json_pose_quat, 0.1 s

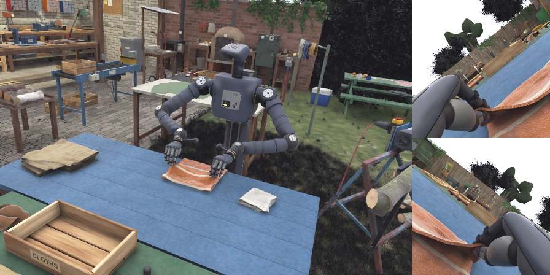R 635 -113 862, 61 16 -78, 75 20 63, 0, tips 15 43 125, 22 53 126, 4 49 127, -12 47 121, -28 49 109. L 630 114 860, 62 -14 -77, -75 17 -63, 0, tips 15 -40 125, 21 -51 126, 6 -51 126, -12 -47 122, -28 -49 109. Base. Camera 1919 585 1621, -86 -35 -38, -41 91 9
{"right": {"position": [0.635, -0.113, 0.862], "rotation": [0.205, 0.573, 0.748, 0.265], "gripper": 0.000, "thumb": [0.015, 0.043, 0.125], "index": [0.022, 0.053, 0.126], "middle": [0.004, 0.049, 0.127], "ring": [-0.012, 0.047, 0.121], "little": [-0.028, 0.049, 0.109]}, "left": {"position": [0.630, 0.114, 0.860], "rotation": [0.210, -0.587, 0.737, -0.262], "gripper": 0.000, "thumb": [0.015, -0.040, 0.125], "index": [0.021, -0.051, 0.126], "middle": [0.006, -0.051, 0.126], "ring": [-0.012, -0.047, 0.122], "little": [-0.028, -0.049, 0.109]}, "base": [0.000, 0.000, 0.000]}

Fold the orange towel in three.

{"right": {"position": [0.628, -0.113, 0.849], "rotation": [0.216, 0.569, 0.743, 0.279], "thumb": [0.021, 0.086, 0.098], "index": [0.019, 0.027, 0.113], "middle": [0.005, 0.034, 0.118]}, "left": {"position": [0.623, 0.114, 0.849], "rotation": [0.220, -0.584, 0.732, -0.275], "thumb": [0.022, -0.084, 0.099], "index": [0.018, -0.024, 0.113], "middle": [0.005, -0.037, 0.118], "little": [-0.027, -0.049, 0.110]}}
